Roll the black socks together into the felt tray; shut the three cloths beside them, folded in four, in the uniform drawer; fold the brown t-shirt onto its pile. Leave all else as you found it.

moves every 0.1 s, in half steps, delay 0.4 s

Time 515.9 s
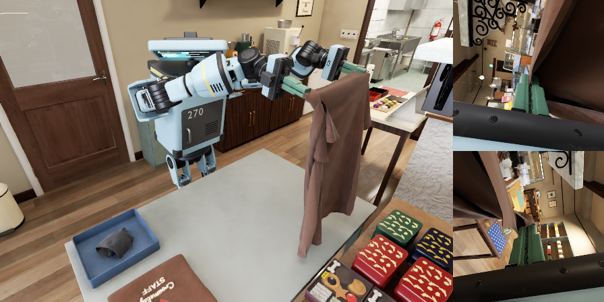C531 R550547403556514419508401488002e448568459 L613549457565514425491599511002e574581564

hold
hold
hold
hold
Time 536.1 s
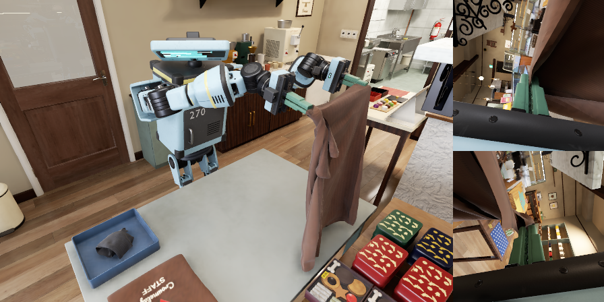C531 R553558400558515420508401488002e449573456 L615559454564514425491599511002e578587563

R474536528510498507500e471504488 L474538530510500507500
R474544532510498507500 L474546530510500507500
R471544536508498507500 L471542534510500507500
R467552538509498509500 L467552538509500509500
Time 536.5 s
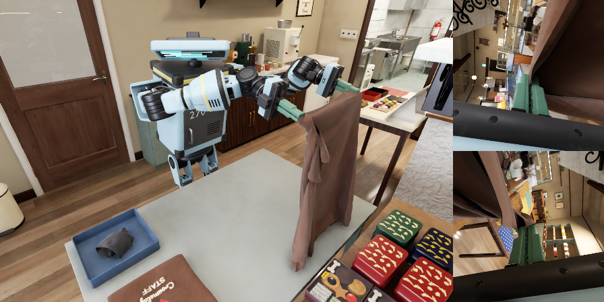C531 R548566406558521421513402483002e442575453 L610567459564521426486598516002e582591568

R463554539509498509500 L465554541509500509500
R463552541510496507500 L465554543509500509500e514514531
R465554541512496507500 L465552541509500509500
R467552540509496509500e469508492 L465552539509500509500
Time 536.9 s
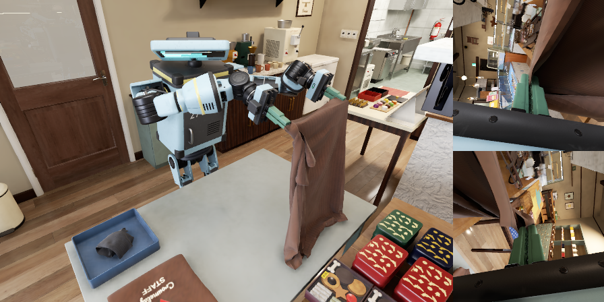C531 R543575412558529424518404477002e437577451 L605576466562529427482596522002e584594572

R467552540509494509500e469508492 L467554540511500509500
R467548538509494509500e468512494 L469550538510500507500
R467546538507494509500e468514494 L467546538510500507500
R467548538508492507500e470514496 L467548538510498507500
